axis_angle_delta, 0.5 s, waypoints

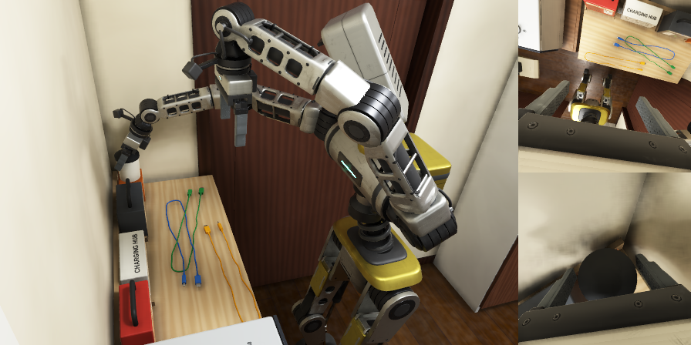R 641 -514 1012, 47 -18 -86, -36 -93 0, 98. L 403 -14 1368, 0 0 -100, 0 -100 0, 110. Base. Camera 598 716 1777, -27 -77 -57, -95 30 5

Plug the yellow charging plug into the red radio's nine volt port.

right position: -4.8 4.2 3.6; rotation: 0.07 0.17 -0.98 10.1; gripper: 5.8
left position: 0.0 0.1 0.0
base: 0.0 0.0 0.0
